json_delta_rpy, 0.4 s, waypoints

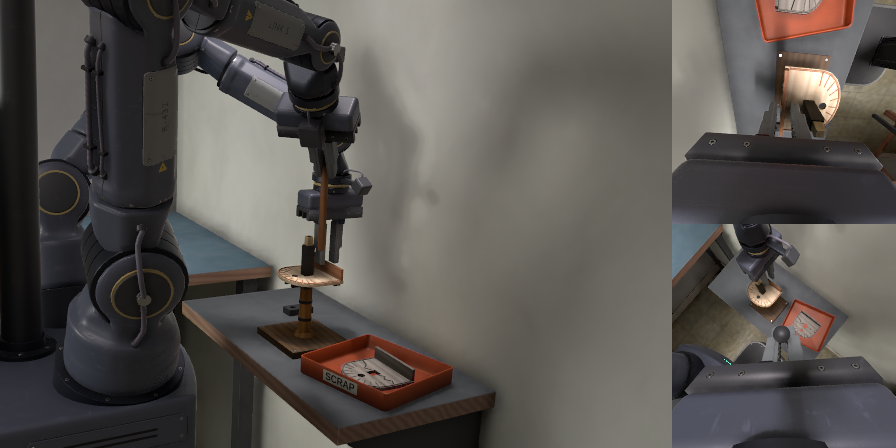R 391 -77 350, 42 39 -82, 69 -73 0, 8. L 512 100 156, 0 0 -100, -100 0 0, 18. Base. Camera -221 -1086 531, 52 83 -22, 85 -52 6

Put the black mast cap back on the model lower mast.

{"right": {"position": {"x": -0.1, "y": 0.3, "z": 0.1}, "rotation": {"roll": -0.3, "pitch": 0.4, "yaw": -0.2}, "grip": 0.05}, "left": {"position": {"x": 6.2, "y": 19.7, "z": 25.0}, "rotation": {"roll": 0.0, "pitch": 0.0, "yaw": 14.0}, "grip": 0.39}, "base": {"forward": 0.4, "left": -0.4, "turn_left": -0.1}}
